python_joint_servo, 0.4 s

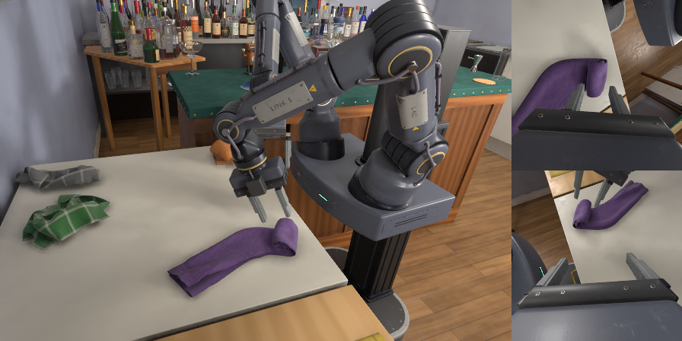R joints 18 22 41 138 -15 4 -38, 334 -9 888, 25 62 -75, 93 -37 0, 110. L joints 1 39 21 99 -36 81 -82, 391 168 864, -35 22 -91, -76 50 42, 46. Torso joints 443. Base. Camera 685 681 1301, -37 -79 -49, -91 40 4
right.servo_j([0.320, 0.384, 0.723, 2.417, -0.264, 0.076, -0.659])
right.gripper.move(0.110)
left.servo_j([0.019, 0.687, 0.368, 1.731, -0.623, 1.415, -1.432])
left.gripper.move(0.046)
torso.move(0.443)
base.move(0.000, 0.000, 0.000)

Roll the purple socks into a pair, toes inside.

right.servo_j([0.319, 0.384, 0.722, 2.417, -0.264, 0.076, -0.658])
left.servo_j([0.126, 0.475, 0.414, 1.966, -0.639, 1.101, -1.452])
left.gripper.move(0.055)
